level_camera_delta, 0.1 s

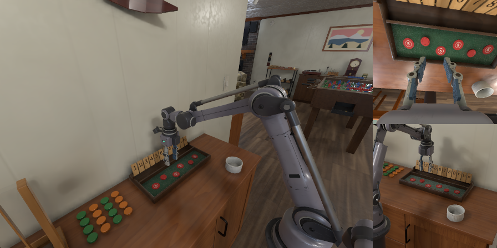R -73 475 606, 0 100 1, 61 -1 79, 44. Camera 599, 0 43 90, 100 0 0

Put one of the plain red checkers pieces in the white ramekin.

R468535490500499500500
